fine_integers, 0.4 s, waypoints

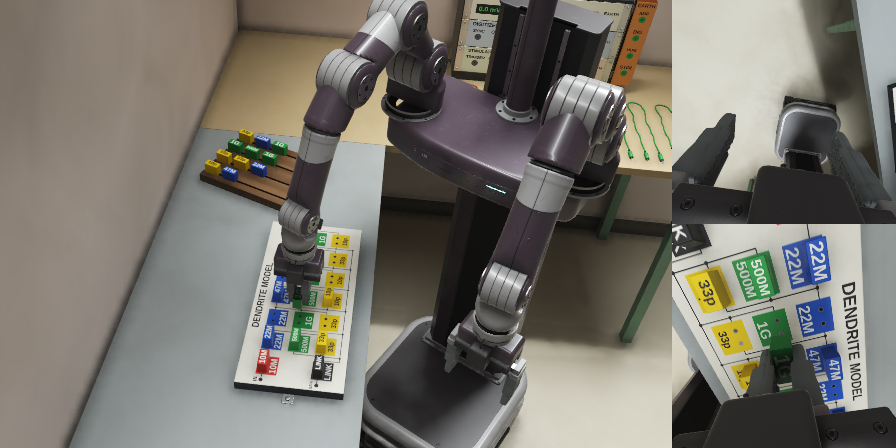R 431 -196 93, -1 0 -100, 45 -89 0, 18. L 503 242 251, 0 0 -100, 0 -100 0, 94. Base. Camera 1270 464 1270, -61 -42 -67, -60 80 4
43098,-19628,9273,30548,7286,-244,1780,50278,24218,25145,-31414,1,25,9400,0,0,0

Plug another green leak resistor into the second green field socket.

43684,-18739,6849,30286,8482,-101,0,50272,24195,25153,-31425,0,54,9400,1,-1,1
